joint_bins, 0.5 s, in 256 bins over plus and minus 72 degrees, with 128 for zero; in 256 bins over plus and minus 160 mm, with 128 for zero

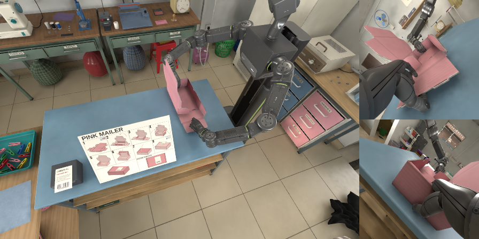R joints 68 30 -81 53 126 -74 -92, 562 -133 835, -6 19 -98, -20 96 20, 5, tips 14 32 104, 17 50 105, 3 48 105, -10 47 101, -24 46 92. L joints 56 48 -72 61 143 -62 -97, 559 230 833, 9 -44 -89, -18 88 -45, 26, tips 13 -12 91, 13 -65 91, 5 -37 62, -8 -34 56, -18 -32 50. Torso joints 706. Base. Camera 870 713 1777, -21 -50 -84, -95 30 6

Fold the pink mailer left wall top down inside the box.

138 132 123 141 125 128 143 68 127 115 130 128 139 129 128 137 129 128 137 128 127 138 128 128 128 128 128 128 128 128 83 128 127 127 128 128 128 128 128 128 128 128 128 128 128 128 128 128 128 128
